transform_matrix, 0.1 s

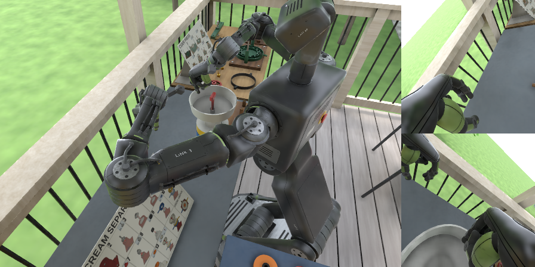R 386 34 360, 0 0 -100, 95 32 0, 0, tips 21 44 80, 17 48 125, 6 44 75, -10 40 66, -23 38 60. L 423 257 311, -1 0 -100, -98 18 1, 33, tips 15 -22 124, 23 -70 125, 6 -71 125, -10 -40 66, -21 -39 60. Base. Camera -175 636 964, 47 -51 -72, -74 -67 -1
right matrix: -0.323 0.946 0.000 0.386 0.946 0.323 -0.001 0.034 -0.001 0.000 -1.000 0.360; gripper: 0.000; thumb: 0.021 0.044 0.080; index: 0.017 0.048 0.125; middle: 0.006 0.044 0.075; ring: -0.010 0.040 0.066; little: -0.023 0.038 0.060
left matrix: -0.184 -0.983 -0.009 0.423 -0.983 0.184 -0.002 0.257 0.004 0.009 -1.000 0.311; gripper: 0.033; thumb: 0.015 -0.022 0.124; index: 0.023 -0.070 0.125; middle: 0.006 -0.071 0.125; ring: -0.010 -0.040 0.066; little: -0.021 -0.039 0.060
base: 0.000 0.000 0.000

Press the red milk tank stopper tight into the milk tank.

right matrix: -0.307 0.952 -0.001 0.357 0.952 0.307 -0.002 0.019 -0.002 -0.001 -1.000 0.378; thumb: 0.022 0.045 0.080; index: 0.017 0.047 0.125; middle: 0.006 0.043 0.075; little: -0.022 0.038 0.061
left matrix: -0.183 -0.983 -0.009 0.423 -0.983 0.183 -0.001 0.257 0.003 0.008 -1.000 0.311; gripper: 0.034; middle: 0.006 -0.072 0.125; ring: -0.010 -0.040 0.065
